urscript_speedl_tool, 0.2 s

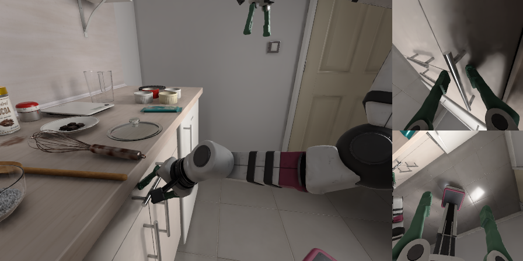R 229 -87 777, 0 100 0, 81 0 59, 100. L -117 323 393, -71 63 32, -63 -77 10, 35. Camera 356, 0 37 93, 100 0 0

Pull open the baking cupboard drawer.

speedl(in_tool([0.000, 0.000, 0.000, 0.00, 0.00, 0.00]), a=5) # right
rq_move(0) # right
speedl(in_tool([-0.001, 0.002, 0.008, 0.00, 0.00, 0.00]), a=5) # left
rq_move(200) # left
